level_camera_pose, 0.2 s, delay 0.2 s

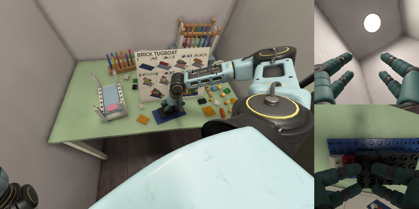R 89 613 368, -1 100 1, -93 0 -37, 12, tips 19 -15 108, 19 14 108, -19 15 109, -19 -15 108. L -315 169 9, 15 -95 27, 81 27 52, 46, tips 19 31 131, 19 -32 131, -19 -31 131, -19 31 131. Base. Head -34 57. Camera 659, 0 84 54, 100 0 0
R522653342499600501407500463012t500500500i500500500m500500500r500500500 L421542252515405527581527552046t500500500i500500500m500500500r500500500 B500500500 E500500

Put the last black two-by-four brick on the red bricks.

R521654342499600502407500463000t500507495i500489492m500487491r500514489 Lt500501499
